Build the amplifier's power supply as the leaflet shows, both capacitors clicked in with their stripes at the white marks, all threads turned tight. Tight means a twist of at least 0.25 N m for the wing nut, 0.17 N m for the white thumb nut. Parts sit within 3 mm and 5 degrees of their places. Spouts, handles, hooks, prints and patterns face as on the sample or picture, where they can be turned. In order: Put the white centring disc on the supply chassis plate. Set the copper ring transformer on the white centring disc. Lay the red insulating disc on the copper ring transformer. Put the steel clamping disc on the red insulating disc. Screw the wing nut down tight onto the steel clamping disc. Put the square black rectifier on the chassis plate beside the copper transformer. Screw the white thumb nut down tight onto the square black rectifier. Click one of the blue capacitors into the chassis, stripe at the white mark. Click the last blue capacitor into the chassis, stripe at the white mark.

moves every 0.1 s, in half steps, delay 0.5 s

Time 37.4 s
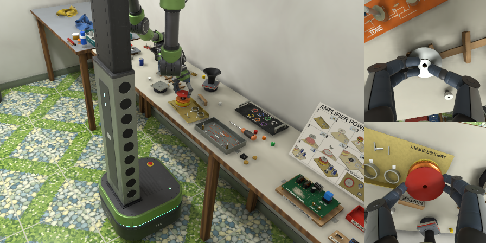C535 R504750679501600501423500564069t500455645i512540646m488541646e487671607 L467768777500600500519500402012t500513628i512483631m488484631e436667727

R500506497
R500512497
R500518497
R499520498
R499522498
R499520498 Lt500494497i500508496
R499514498
hold
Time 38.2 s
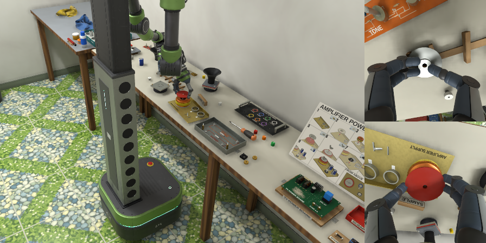C535 R504752679501600501423500564069t500455645i512540646m488541646e487671607 L467768777500600500519500402012t500513628i512483631m488484631e436667727

Rt500514499i500493500m500487499
hold
hold
Rt500507500i500497500m500494500 L499490498
Rt500499500i500499500m500499500 L499478498
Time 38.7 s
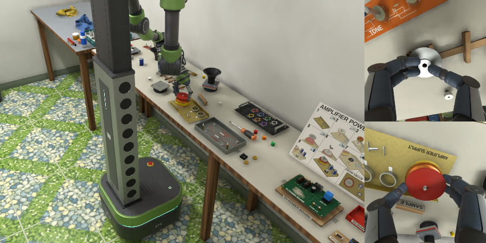C535 R504755679501600502423500564065t500456645i512537646m488540646e487671608 L467768777500600500519500402012t500513628i512483631m488484631e436667727

Rt500498500i500502500m500502500 L499456498503500497500
R500504497t500497500i500503500m500503500 L500432497506500498500
Rt500497500i500505501m500505500 L502398490512500492500
R500500497t500492500i500514501m500508500 L506376476516500491500
R500486497t500489500i500519501m500509500 L520384440513498491500
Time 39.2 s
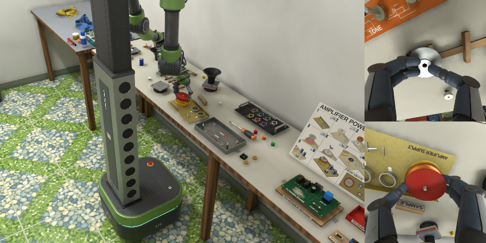C535 R504755679500600502423498564065t500456645i512536646m488540646e487671608 L467768777500600500519500402012t500513628i512483631m488484631e436667726

R500466494500500497500t500504500i500499502m500495500 L534410402506498495500
R508438485500504497500t500512500i500488501m500488500 L547448369494498500500
R519418467502512499500t500512500i500488500 L554476352488498505500
R543432433500528500500t500512500i500488500m500488500 L559492345485498507500
R565458401500540500500t500512500i500495500m500495500 L559500342487496509500
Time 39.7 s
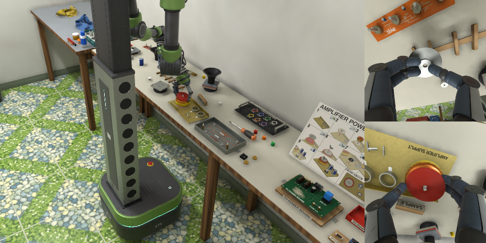C535 R504755679500600502423499564073t500451645i512538645m488545646e487671608 L468754776503600505519504402012t500514629i512484631m488485631e431670715

R579486378498550501500t500510500i500495500m500495500 L559502340
R586498367500554500500t500505500i500496500m500495500 L558504338494496502500
R586502364500556500500t500503499i500496499m500497499 L558504338
R586502364500558500500t500508498i500492498m500493499 L558504338499496498500
R586502364500558500500t500503500i500498500m500498500 L556504339
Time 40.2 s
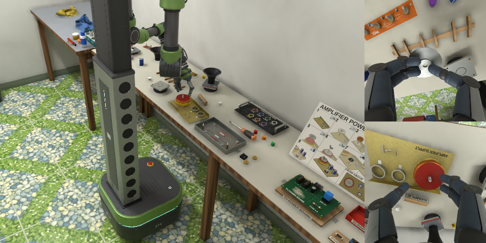C535 R507745675501600502427500568060t500460646i512536647m488536647e486671602 L477743753503600504521503402012t500514629i512484631m488485631e423671698

R587502366499558498500t500499501i500501501m500500501 L556504339499496498500
R587502363497556500500i500503501 L558504341
R589502364497556500500 L558504341496496498500
R590502363497556500500 L556512351
R590504363499556498500 L550520366496496498500t500492496i500506497m500505497
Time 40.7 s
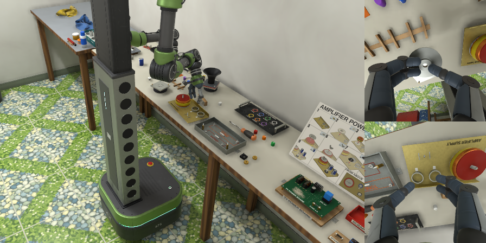C535 R524743650501600502456499590041t500471645i512528646m488529646e477668590 L489743722499600501523501403012t500514629i512484631m488485631e414670693

R590504363497556500500 L534532404
R590504363497556500500 L521536445
R590502363497558500500 L507534478
R590502363497558500500 L503522492
R590500363497558500500 L499512498
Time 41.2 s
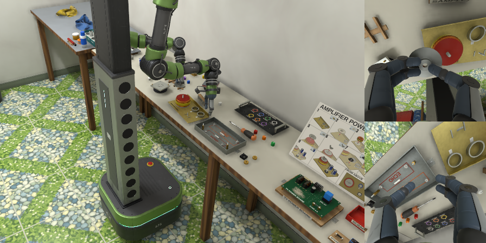C535 R542743624500600502493498600042t500470646i512529647m488529647e468668598 L500744691499600501525501403012t500514629i512484631m488485631e412670700

R590500363497556500500 L499506498
R590502363497556500500
R587508366497554500500
R575530385497548500500
R557552408497538500500
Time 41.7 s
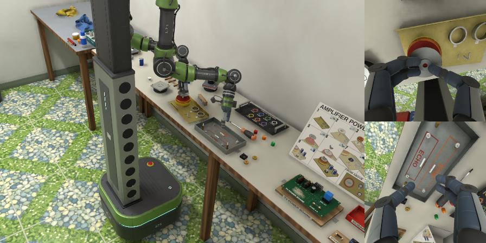C535 R560744597500600501532499595042t500470646i512529647m488529647e481671609 L505750679500600500526500404012t500514629i512484631m488485631e418671701

R535560443497524500500
R518552471499512498500
R505536490
R499520498
R497510500
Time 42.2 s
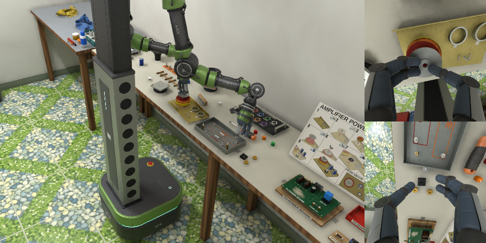C535 R577746571500600501565499576042t500470646i512529647m488529647e508669604 L505751679500600499526499404012t500514629i512484631m488485631e418671701

Lt500492494
hold
hold
hold
hold
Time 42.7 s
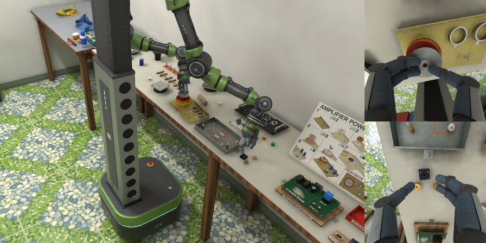C535 R582756564500600500573500569042t500470646i512529647m488529647e519665599 L505751679500600499526499404012t500514629i512484631m488485631e418671701

hold
R497498503 L496500501
R495498504 L495500504
hold
hold
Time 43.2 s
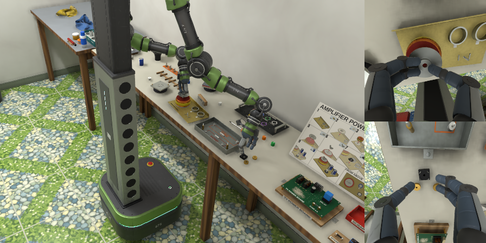C535 R582757563500600500572500569042t500470646i512529647m488529647e520664599 L505751679500600499526499404012t500514628i512484631m488485631e418671701

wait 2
R496512501 L495504504500500497500
R494526500500502500500 L494510505498500494500
R493544501 L492516507
R493552498500504500500t500505500i500495500m500495500 L494518502
R494550500 L497518503
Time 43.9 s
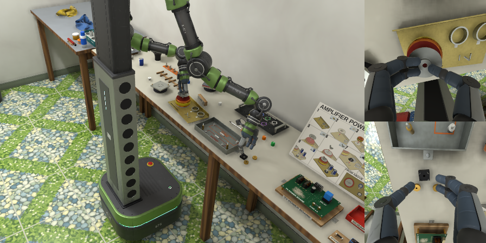C535 R582757564500600500572500569042t500470646i512529647m488529647e519665599 L505751679500600499526499404012t500514628i512484631m488485631e418671701

R496538498t500506500i500494500m500494500 L498520501
R496522501t500506500i500494500m500494500 L498520501
Rt500506500i500494500m500494500 L496520501
R497502500500500500500t500506500i500494500m500494500
Rt500503499i500498499m500498499
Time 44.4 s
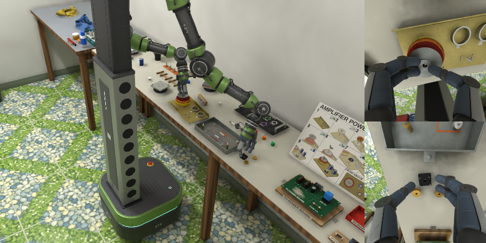C535 R581764564500600500573500568038t500472646i512527647m488527647e523663598 L504754680502600498526498404012t500514628i512484631m488485631e417671701

R498500501t500508497i500495498m500494498
Rt500513494i500491496m500491496
Rt500514495i500490497m500490497
Ri500489497m500489497
R496498501
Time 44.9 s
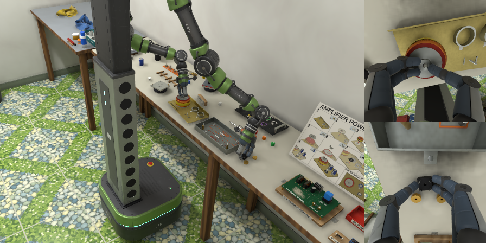C535 R581768564500600500574500568026t500478646i512521647m488521647e527661597 L504757680502600498526498404012t500514628i512484631m488485631e418671701

hold
hold
hold
R497482500 Lt500496498i500503498m500503499
R497460500 Lt500499500i500501500m500501500
R500424500 Lt500502500i500498500m500498500
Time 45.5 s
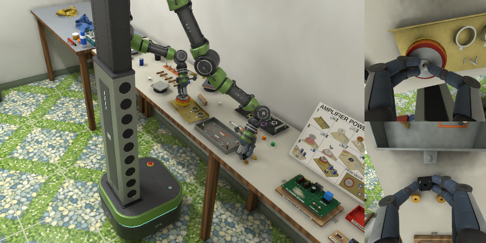C535 R581768564500600500574500568024t500480645i512521647m488521647e528661597 L504758680502600498526498404012t500514628i512484631m488485630e418671701

R497396505500498500500 L497496500t500503500i500497500m500497500
R500376527500492500500 L497484500t500505500i500495500m500495500
R503376556500484500500 L498464501t500509501i500493500m500492500
R509404596500474500500 L494436505t500508501i500495500m500494500
R514438629500466500500 L486416515500496500500
R517468650500460500500 L460418540501486502500
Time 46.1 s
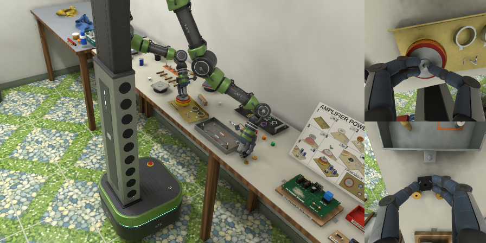C535 R581763564500600500574500567024t500480645i512521647m488521647e523663598 L504757680502600498526498404013t500514628i512484631m488485631e418671701

R519484659500458500500 L434434568503476503500
R519492661501456502500 L418458585503470503500
R519492661503456500500 L415474588503470503500
R519492661503456500500 L429484570503474503500
R519494661502456499500 L447490552503480503500
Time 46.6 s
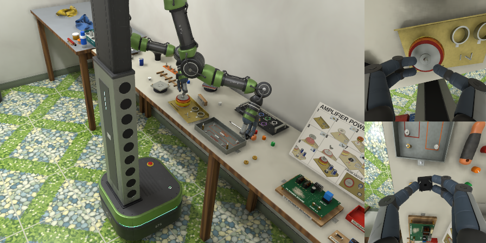C535 R583743576500600500565500576024t500480645i512521647m488521647e511668605 L504750680502600498527498404030t500524629i512477631m488477631e415670701

R519496661502456499500 L468494530
R519496659502456499500
R518494651503458500500
R515494639501462502500
R512494611503468500500 L497500500
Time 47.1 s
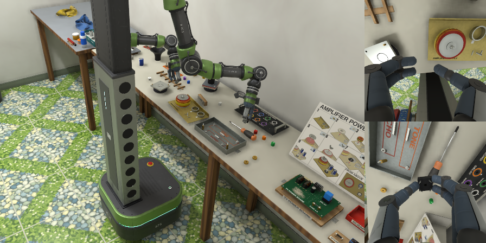C535 R587740607500600500540501591024t500480645i512521647m488521647e510668612 L490740695501600499543499410031t500524629i512476631m488476631e399667696

R508496583502476499500
R502496548
hold
R498498507
hold
